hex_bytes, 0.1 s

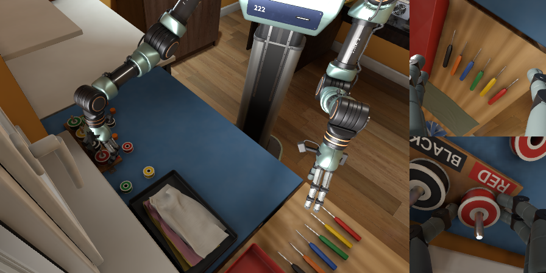R -314 804 560, -4 99 -16, 97 0 -26, 49, tips 0 -33 145, 12 32 146, -12 34 147. L 338 672 375, -15 92 -38, 33 40 85, 126, tips 0 75 145, 12 -74 147, -12 -74 147. Base. Camera 837, 4 77 63, 100 -5 0

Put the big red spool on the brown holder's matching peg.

800800800800800800901800800800800800800800800800800800800800800800000800800800800800800800800800800800800
